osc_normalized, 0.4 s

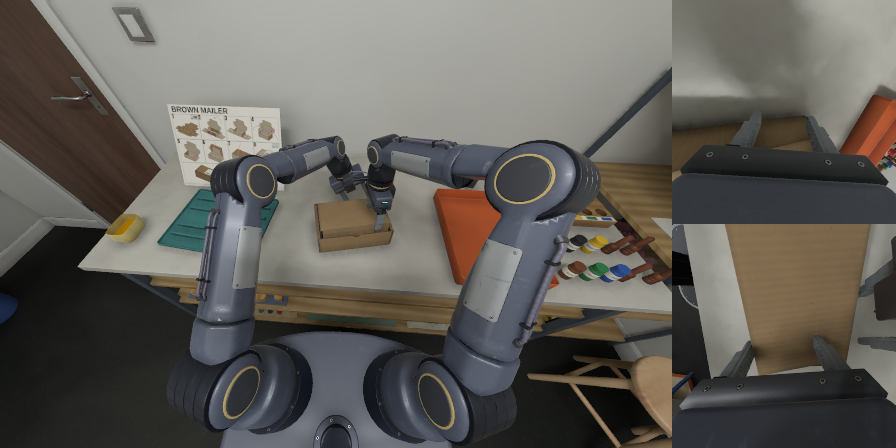R 503 -97 106, -6 -1 -100, 98 19 -6, 83. L 623 -50 63, 5 -42 -91, 19 -89 42, 64. Base. Camera 45 3 648, 61 3 -79, 4 -100 0

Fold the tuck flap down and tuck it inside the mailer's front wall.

[-0.015, 0.000, 0.109, 0.044, -0.249, -0.027, -0.61, 0.005, 0.000, -0.004, 0.000, 0.000, 0.000, -0.17, 0.000, 0.000, 0.000]
